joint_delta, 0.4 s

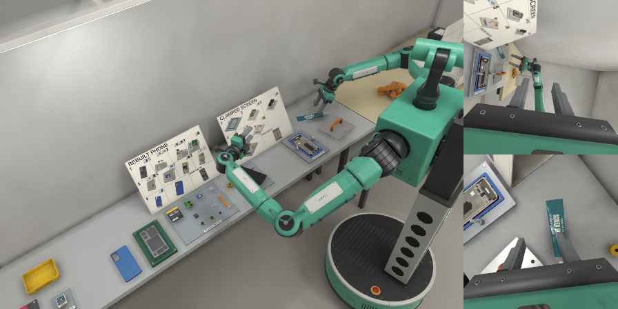R joints 75 51 -88 104 -102 57 0, 616 -190 98, 25 35 -90, 81 -59 0, 56. L joints 33 57 -23 84 -33 71 -169, 619 350 289, 21 -98 0, 0 0 100, 41. Torso joints 646. Base. Camera -225 1181 1357, 54 -45 -71, -71 -70 -9

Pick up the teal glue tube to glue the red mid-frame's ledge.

R480514501454506483475500
